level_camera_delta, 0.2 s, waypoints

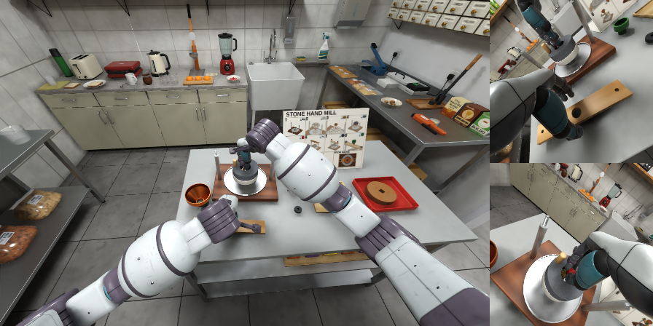R 2 554 569, 0 100 0, -28 0 96, 6, tips 21 45 153, 33 71 154, 9 72 155. L -60 633 343, -8 100 0, -1 0 -100, 74, tips 21 -10 153, 33 -105 155, 9 -105 155. Base. Head 1 44. Camera 687, 0 69 72, 100 0 0

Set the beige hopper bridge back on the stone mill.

R500501499500500500494t501510496i499496498m499495498 L500513501500500500499t500499500i500500500m500501500 B500500500
